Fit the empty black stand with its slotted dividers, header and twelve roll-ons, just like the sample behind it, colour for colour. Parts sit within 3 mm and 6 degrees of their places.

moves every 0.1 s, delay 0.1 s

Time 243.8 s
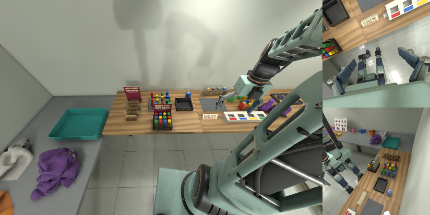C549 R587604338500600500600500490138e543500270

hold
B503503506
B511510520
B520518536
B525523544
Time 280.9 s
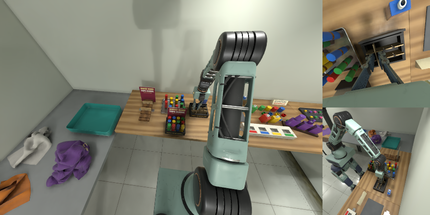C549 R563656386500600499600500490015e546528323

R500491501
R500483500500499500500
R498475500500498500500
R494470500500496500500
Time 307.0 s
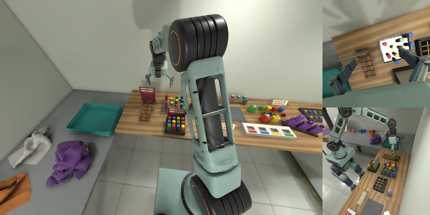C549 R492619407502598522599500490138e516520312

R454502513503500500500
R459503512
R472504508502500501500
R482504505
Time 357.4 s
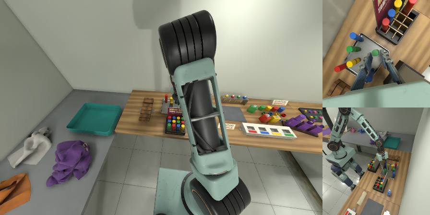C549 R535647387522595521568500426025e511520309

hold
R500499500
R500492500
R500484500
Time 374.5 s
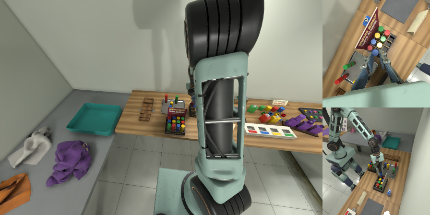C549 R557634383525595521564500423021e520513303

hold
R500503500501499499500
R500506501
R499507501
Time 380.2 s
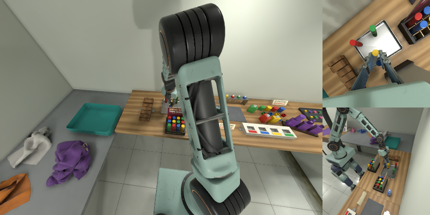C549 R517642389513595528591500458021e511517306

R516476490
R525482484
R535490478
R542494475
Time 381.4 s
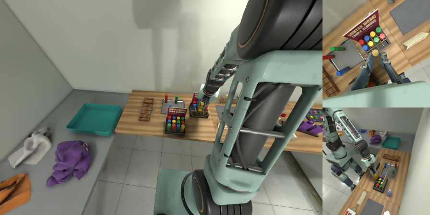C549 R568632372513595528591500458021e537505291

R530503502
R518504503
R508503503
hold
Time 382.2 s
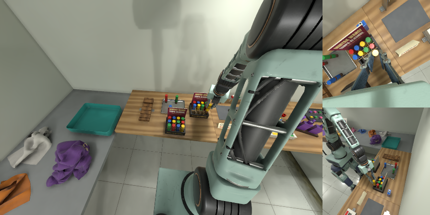C549 R580634373513595528591500458021e544507295

R498505501501500497500
R498507501
R499508500
R500509500
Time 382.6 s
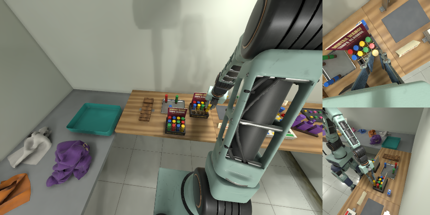C549 R579637373515594529591498458021e542508297

R500511500
R500514500
R500515500
R500514500
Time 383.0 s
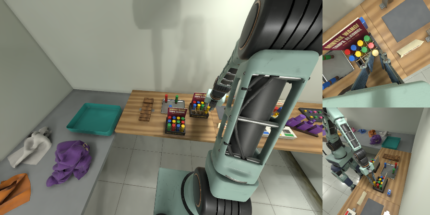C549 R579642373515595529591498458021e543510300

R500512499
R500508499
R500504500
R500502500
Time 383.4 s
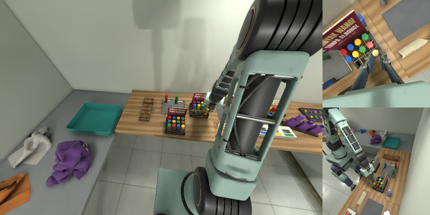C549 R579646373515594529591498458021e545512303

hold
hold
R500501500500500500510
R500501500500500500505
hold
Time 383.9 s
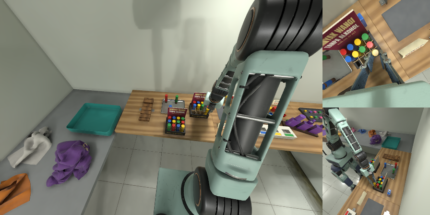C549 R579647373515594529591498458027e545512303

hold
R500500500
hold
R499496499
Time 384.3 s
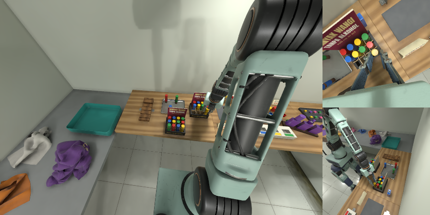C549 R579647373515594529591498458026e545512303

R498488497
R495482496500501500500
R491481497
R481484501499502500505
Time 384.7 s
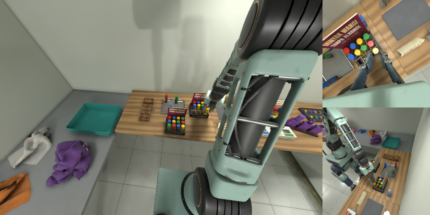C549 R577641372515594529590498457026e543509300

R470490509499504500500
R459495516500507501500
R453499519500508501500e462506509
R450500518500509501500e459508509
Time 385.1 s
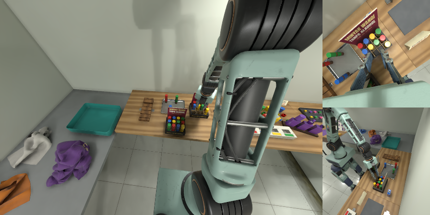C549 R564637376517595527587499451031e533508298

R446500516500510501500e460509506
R446500511500510500500e463509501
R446500506500510500500e465509498
R445500501500510501500e466508494
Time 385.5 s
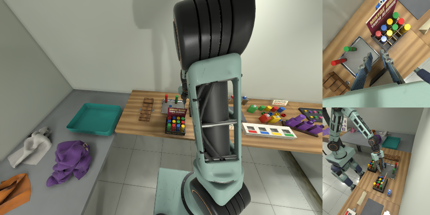C549 R538637381521595524578499437031e512513300

R445500497500510501500
R449501496500508501500
R456502496501506501500
R468503497500504501500
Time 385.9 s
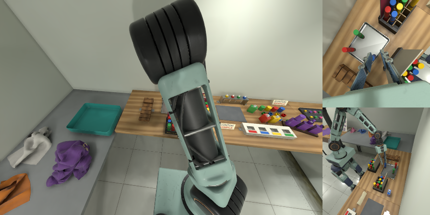C549 R516638380523595521569500428031e500516296

R480505499500503501500
R491505500
R498503500500500500500
hold
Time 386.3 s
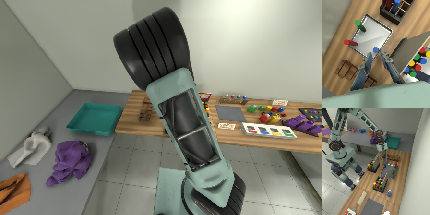C549 R511639379523595521567500426031e496518296

hold
R502507502
R504514503
R505516504
R504514503
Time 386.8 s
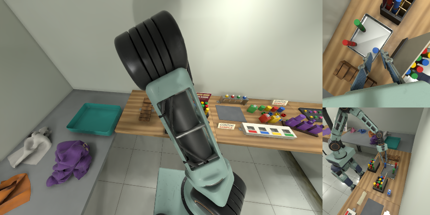C549 R512642380523595521567500426031e496519298

R503510502
R502506501
hold
hold
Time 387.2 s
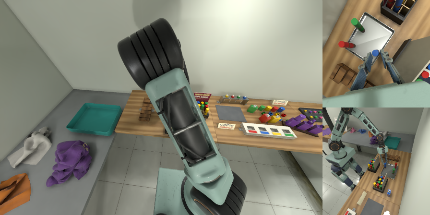C549 R513647381523595521567500426031e495522301

R499500500500500500484
hold
R500500500
hold
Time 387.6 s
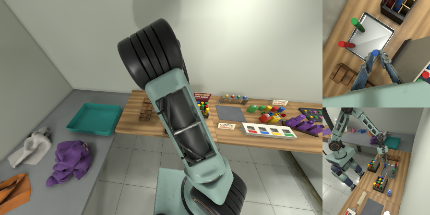C549 R513647381523595521567500426021e495522301

R500499500
R500492500
R501483500
R504477499
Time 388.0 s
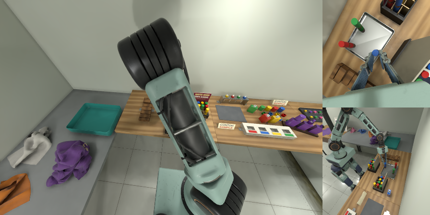C549 R513645381523595521567500426021e496520300

R510475499
R522477497
R535481495
R546487493
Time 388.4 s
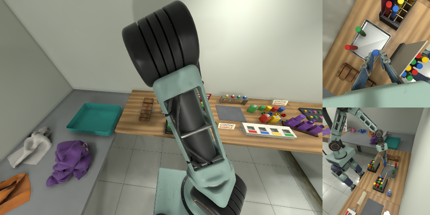C549 R520635380523595521567500426021e503514295

R552492493501500499500
R553496493
R553499492
R554500492500500499500
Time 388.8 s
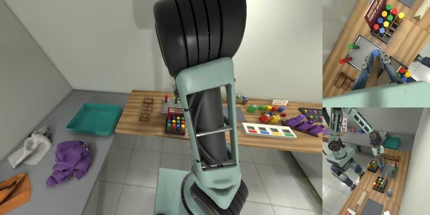C549 R541632377523595522568501426021e514510295

R553501493
R548502494500501499500
R543503496
R532504498500500499500
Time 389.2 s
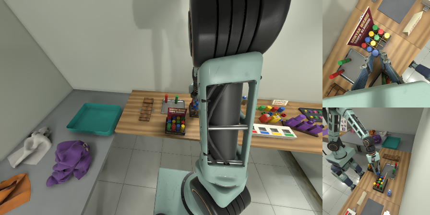C549 R563632375524595522567500426021e523509298

R519504500
R508502501
hold
R500500500
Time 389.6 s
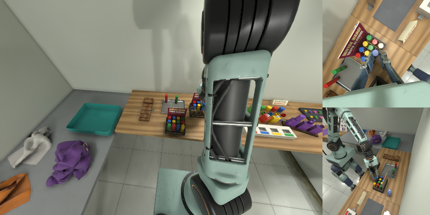C549 R571634375524595522567500426021e526510299

hold
R500501499
R500503499500500499500
R501505499500499499500
R501507500
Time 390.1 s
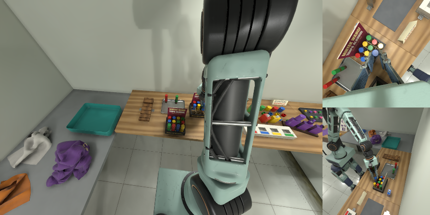C549 R571634375525594522567500426021e525510300

R501508500
R500510500
R500512500
R500514500
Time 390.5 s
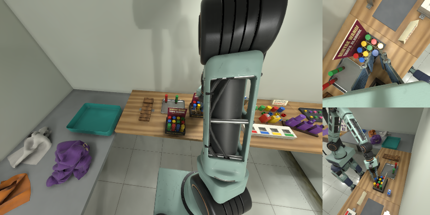C549 R571638374525594522568499427021e526511302

R500515500501500500500
R500514500
R500512499
R500508500
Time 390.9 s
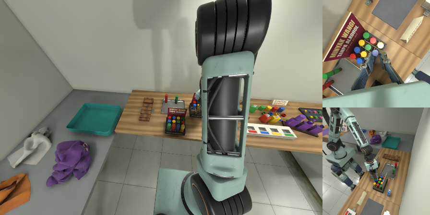C549 R571645374525594523568500427021e526514307

R499505500
hold
R499502500
hold
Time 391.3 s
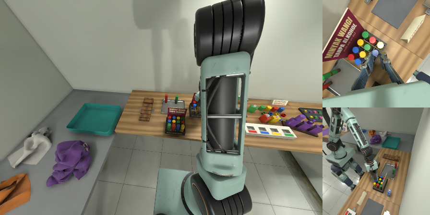C549 R571646375525594523568500427021e526514307

hold
R499502500499500500510
R499502500499500500505
hold
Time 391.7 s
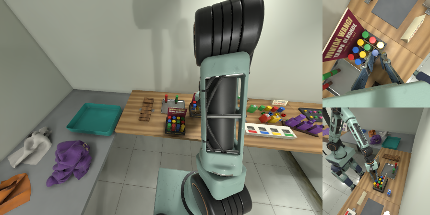C549 R571646375525594523568499427022e525515308

hold
R499495499
R497488497
R492484498
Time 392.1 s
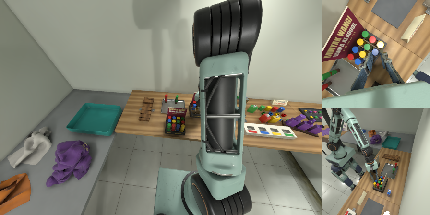C549 R570645374525594522568499427026e525514306

R487484501
R477487508500500500505
R466490516500500501500
R457493522
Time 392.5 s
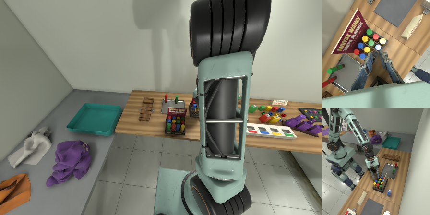C549 R565639375525594523568499427026e521512302

R453496525
R453499526
R452500527499500501500
R452500527
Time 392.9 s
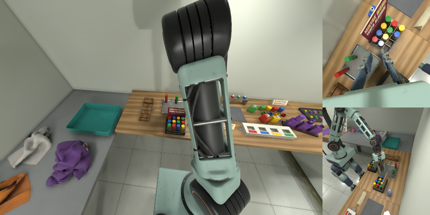C549 R543637386525594522568499426031e509517305

R452500527
R453500527
R453501527500500501500e478520511
R455502526e480521511
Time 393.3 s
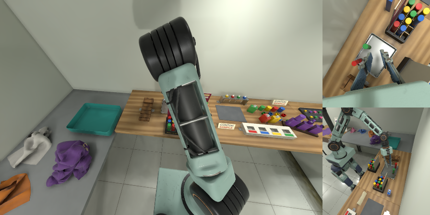C549 R522637398524595521567499426031e499526310

R458503524e484521511
R467504520501499501500e488518510
R479504513
R489503508
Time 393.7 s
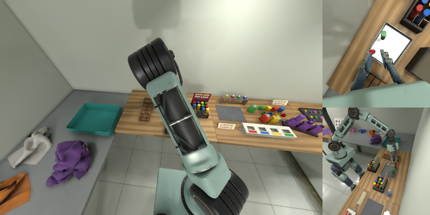C549 R507639406524595520568499426031e494533314

hold
hold
hold
hold
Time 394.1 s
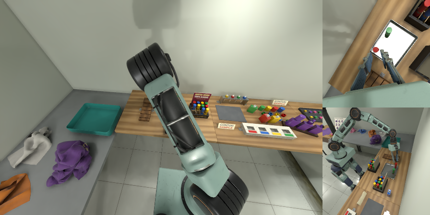C549 R504640408523595521568500427031e493535315

R502507501
R504514502
R505517503
R504515503
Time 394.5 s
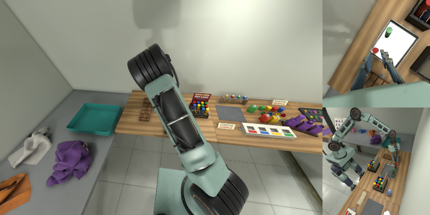C549 R505643409523595521568500427031e493537317

R502510502
R501506501
hold
hold
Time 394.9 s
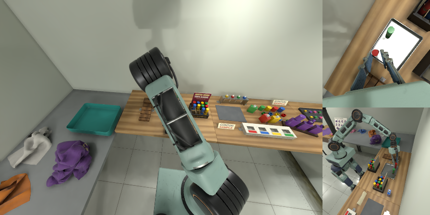C549 R506647410523595521568500427031e493538318

R500500500500500500484
hold
hold
hold
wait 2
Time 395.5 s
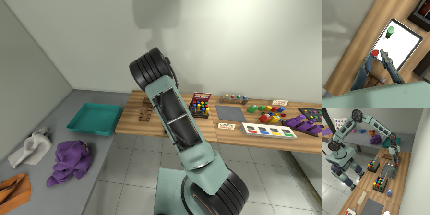C549 R506647410523595521568500427025e493538318

hold
hold
R500498500
R500492500
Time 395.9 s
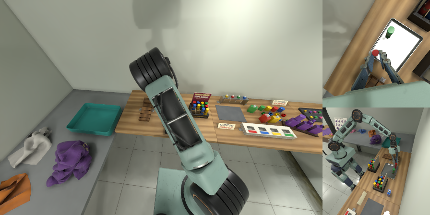C549 R506647410523595521568500427021e493538318

R500485500
R501476498
R504469496
R509470490
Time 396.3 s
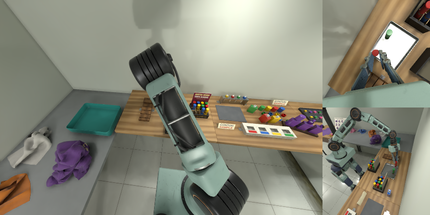C549 R507638409523595522568500427021e495533315

R515476483
R522484474
R528490467
R532495465
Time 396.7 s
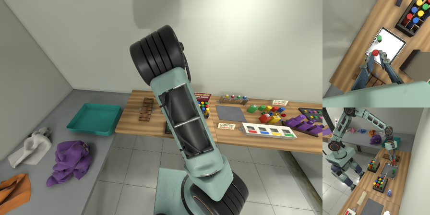C549 R516630399523595522568501427021e499522306

R534499465
R537500466499501499500
R540500469500501499500
R542500474
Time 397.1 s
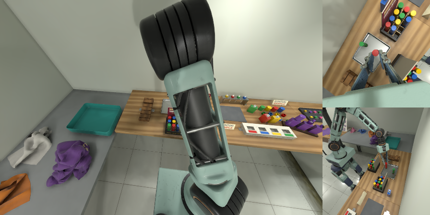C549 R532630384523595522568501427021e507513297

R545500477
R547501481
R547503484500500499500
R543506489
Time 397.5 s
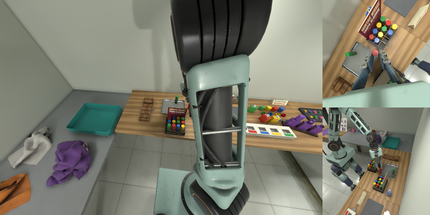C549 R552630376523595523568501427021e517509294

R536509493
R525510499
R514509502
R505506502
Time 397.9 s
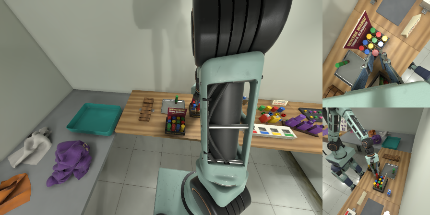C549 R563634375524595522568500427021e521509297

hold
hold
R500499500
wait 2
R501502501500500499500
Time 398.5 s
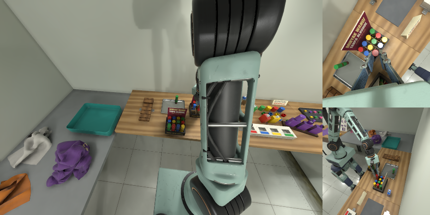C549 R563635375524594522568500427021e522510299

R501505502
R501507502500500499500
R501507501
R500510500
